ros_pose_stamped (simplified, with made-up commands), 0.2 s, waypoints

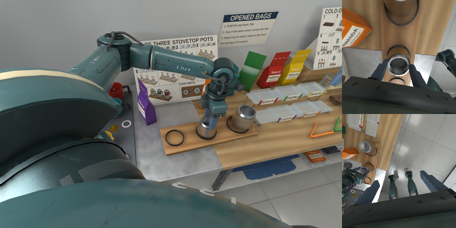R 478 -54 376, 0 0 -100, 0 -100 0, 110. L 462 222 97, 2 -1 -100, -65 -76 0, 57. Base. Head 45 47. Camera 86 56 537, 48 48 -73, 71 -71 0
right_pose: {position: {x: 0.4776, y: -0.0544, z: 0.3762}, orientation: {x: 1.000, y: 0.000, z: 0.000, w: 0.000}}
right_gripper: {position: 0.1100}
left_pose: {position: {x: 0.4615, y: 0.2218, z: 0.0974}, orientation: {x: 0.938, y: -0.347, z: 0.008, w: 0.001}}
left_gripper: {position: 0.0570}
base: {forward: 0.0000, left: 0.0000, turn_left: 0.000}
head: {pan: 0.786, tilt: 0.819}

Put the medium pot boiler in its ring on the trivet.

left_pose: {position: {x: 0.4622, y: 0.2211, z: 0.0924}, orientation: {x: 0.938, y: -0.347, z: 0.008, w: 0.001}}
left_gripper: {position: 0.0473}
base: {forward: -0.0002, left: 0.0001, turn_left: 0.000}
